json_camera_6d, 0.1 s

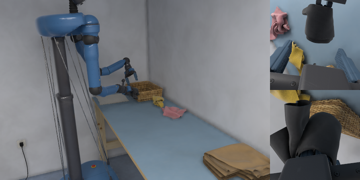R -14 14 2228, 63 12 77, -74 40 54, 8. L -24 -82 2274, 28 90 -32, -73 42 54, 94. Base. Camera 788, -5 -96 -28
{"right": {"position": [-0.014, 0.014, 2.228], "rotation": [0.244, 0.908, -0.340, -0.741, 0.401, 0.538], "gripper": 0.008}, "left": {"position": [-0.024, -0.082, 2.274], "rotation": [-0.625, -0.079, -0.777, -0.728, 0.419, 0.543], "gripper": 0.094}, "base": [0.000, 0.000, 0.000]}

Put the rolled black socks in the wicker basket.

{"right": {"position": [-0.020, 0.013, 2.227], "rotation": [0.316, 0.872, -0.374, -0.712, 0.478, 0.515], "gripper": 0.000}, "left": {"position": [-0.023, -0.068, 2.279], "rotation": [-0.624, -0.110, -0.774, -0.741, 0.397, 0.542], "gripper": 0.094}, "base": [0.000, 0.000, 0.000]}
